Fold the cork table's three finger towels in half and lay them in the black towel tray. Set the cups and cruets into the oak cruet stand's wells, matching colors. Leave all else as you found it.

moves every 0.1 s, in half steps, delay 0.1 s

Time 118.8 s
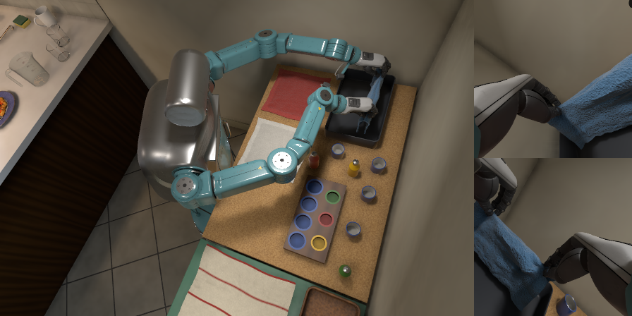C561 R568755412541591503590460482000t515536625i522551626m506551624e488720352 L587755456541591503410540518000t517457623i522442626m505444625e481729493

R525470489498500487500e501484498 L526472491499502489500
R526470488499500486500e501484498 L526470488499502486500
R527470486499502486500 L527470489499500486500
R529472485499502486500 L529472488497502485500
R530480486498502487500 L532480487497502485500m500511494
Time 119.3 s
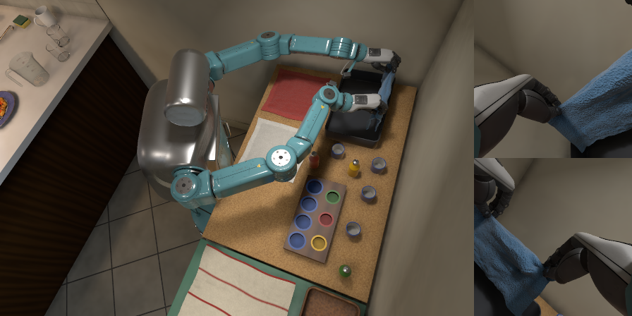C561 R576747409552586501584449481000t515536625i522551626m506551624e488717352 L595747453552586501416551518000t517457623i523442626m505444625e484727488

R533488486498502487500 L532488487498500487500
R536496486497500485500 L534496487499500486500
R535506483497498485500 L537506484499500486500
R535516483498498487500 L537516484498498487500
R531520485499498492500 L533520486498498490500
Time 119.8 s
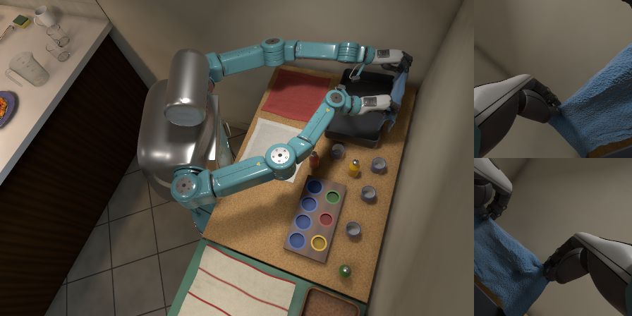C561 R585745405562578499577439483000t515536625i522551626m506551624e487718354 L604745449562578499423561518000t517457623i523442626m505444625e488728479

R522524490500500494500 L522524490
R514530493 L512526495
R510532495 L510530498501500498500
R505532497 L507530498
R503530497 L504528498
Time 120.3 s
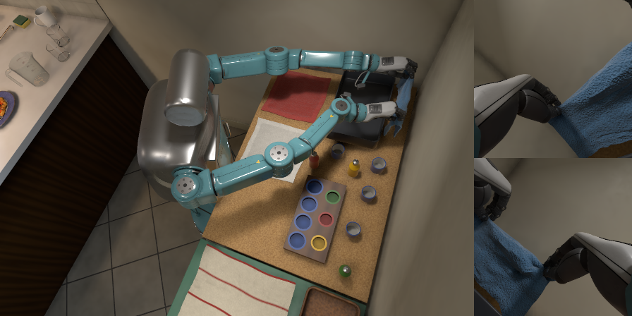C561 R590752403565576499575436483000t515536625i522551626m506551624e485723359 L609752446565576499425564517000t517457623i523442626m505444625e490729469

R501528498 L502526501
R500522500 L502522501
R500516500 L502516501
hold
R500504500
